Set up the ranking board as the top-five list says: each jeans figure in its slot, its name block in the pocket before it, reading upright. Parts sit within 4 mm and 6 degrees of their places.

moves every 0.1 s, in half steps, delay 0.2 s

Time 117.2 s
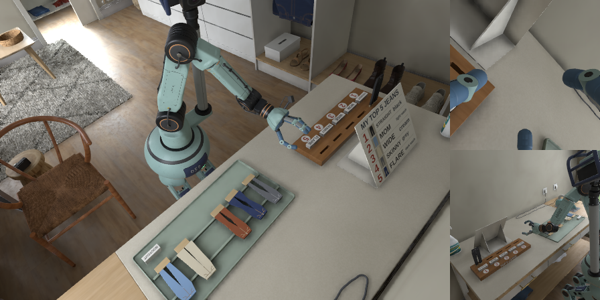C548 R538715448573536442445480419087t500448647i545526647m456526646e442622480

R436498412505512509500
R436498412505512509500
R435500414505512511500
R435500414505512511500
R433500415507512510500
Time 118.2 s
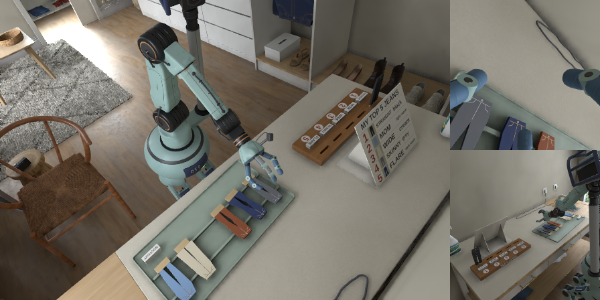C548 R502715401551554433433476430087t500448647i545526647m456526646e424618477

R428504414517508516500
R429506416519506517500
R427510417522504519500
R423512418524504518500
R420516421528504517500
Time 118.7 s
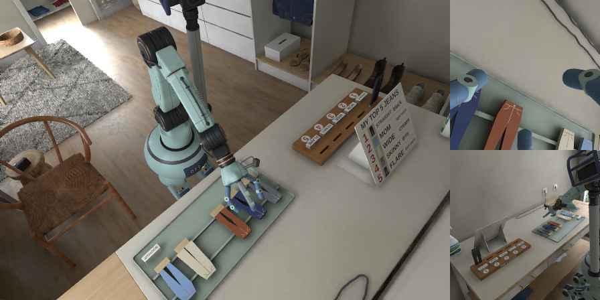C548 R483716378538570439432476431087t500448647i545526647m456526646e424619473

R420516423530502519500
R421518425530502519500
R417520428530502517500
R418522429530502517500
R419522431530502517500
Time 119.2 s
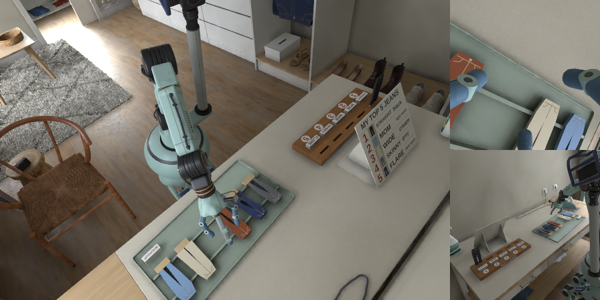C548 R462721357523588459434484427087t500448647i545526647m456526646e426625456

R419524431530502517500
R420524435529500515500
R422526437527500513500
R425526440522502512500
R434526450515502510500
